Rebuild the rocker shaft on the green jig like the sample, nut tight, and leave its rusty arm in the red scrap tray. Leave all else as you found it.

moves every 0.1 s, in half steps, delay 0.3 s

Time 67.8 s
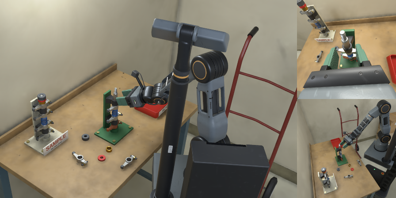C536 R488744590416543534538500593049e565660529

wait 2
R479510508
R459520518
R456522520
R466516515
R484508507
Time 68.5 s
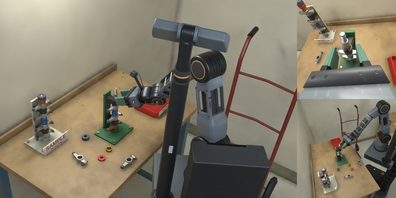C536 R484746592416542534537500593049e561661532

hold
R500500500
R500500500500500500460
R500500500500500500460
R500500500500500500460
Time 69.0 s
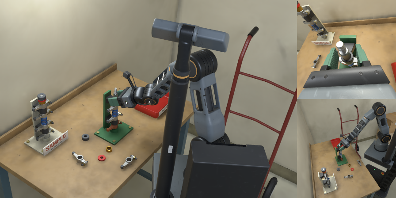C536 R479748594416542534537500593049e558663535

hold
R500500500500500500460
hold
hold
hold
hold
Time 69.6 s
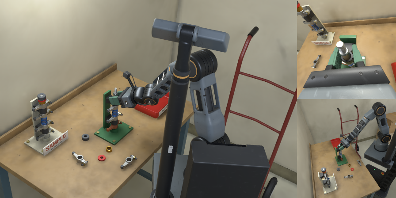C536 R479749594416542534537500593031e558663535

hold
R500478500
R500452500
R500422500
R499408502
R500406500
R499416497
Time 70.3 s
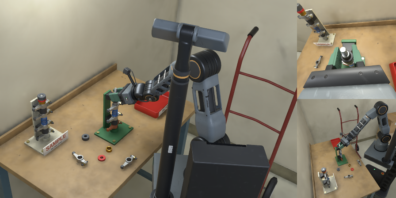C536 R479737594416543534537500593031e562660530

R490446485500498500500
R482474471502496501500
R475512455500492500500
R471544443500488500500
R471572443499486502500
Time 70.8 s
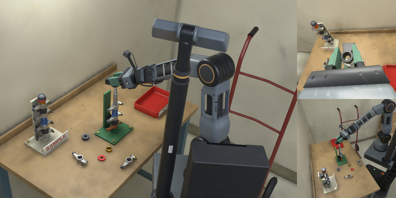C536 R477722591416542533536500593031e569658521

R474588450499486502500
R476594454500486500500
R479594457500486500500
R480596458500486500500
R479598460500486500500
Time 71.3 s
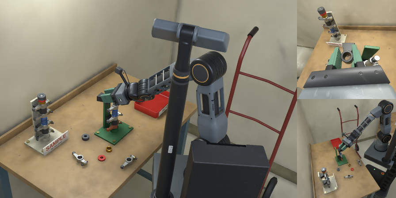C536 R469743576412542521524500597031e560660527

R479598460500486500500
R481598461500486500500
R485600463500486500500
R486598469500488500500
R490586478500492500500
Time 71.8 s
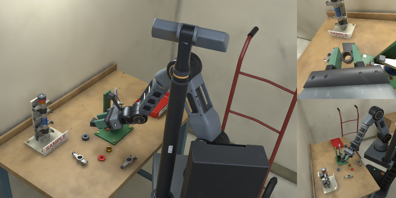C536 R464770565410542510511500599031e541671538

R495572488500496500500
R500550496
R501530498500498500517
hold
R500504500
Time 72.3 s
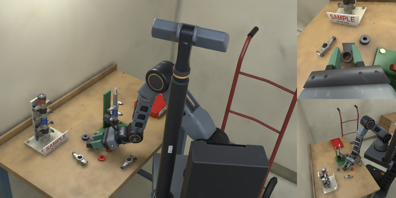C536 R462789561410542505506500600031e527686546

hold
hold
hold
hold
hold
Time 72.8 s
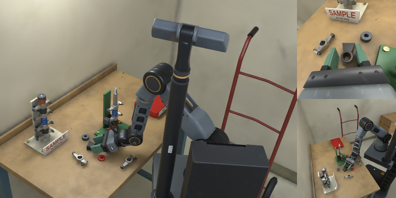C536 R462790561410542505505500600048e526687546

R523488500
R548476501500498500500
R567456509500490500500
R569442520499478502500
R569434529499470502500
R568430535498468499500
R562430541498466499500
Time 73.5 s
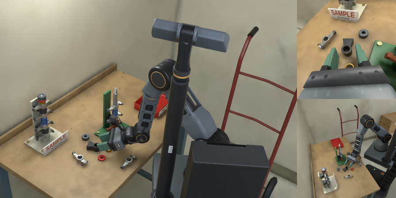C536 R472783562409542500500500600048e537679549

R558428548500464500500
R553430556500464500500
R547430562500466500500
R535434567500466500500
R523438571501466498500
